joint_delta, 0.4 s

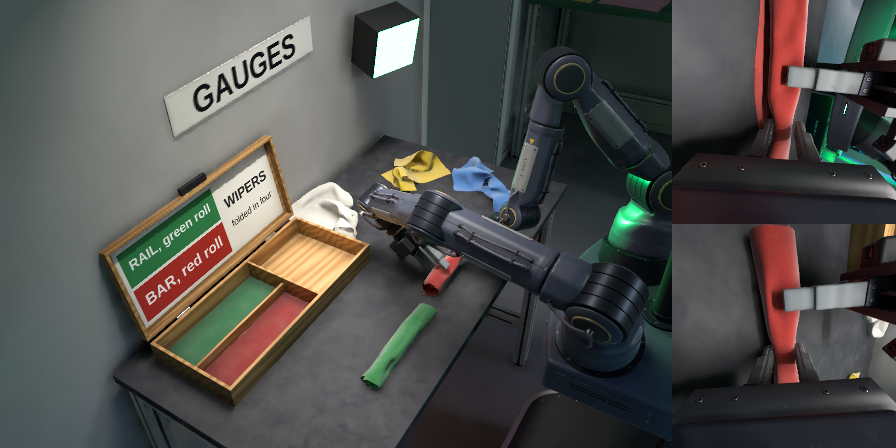R joints -35 53 -5 125 -126 38 61, 438 -32 30, 61 0 -79, 79 0 61, 28. L joints -5 83 19 45 -18 109 -59, 457 35 34, -79 -1 -61, -61 -1 79, 28. Torso joints 491. Base. Camera -31 1070 1068, 48 -63 -62, -82 -56 -7

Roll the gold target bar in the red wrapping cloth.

R501495493491522469474480 L455499378412585551441508 T502 B500500500
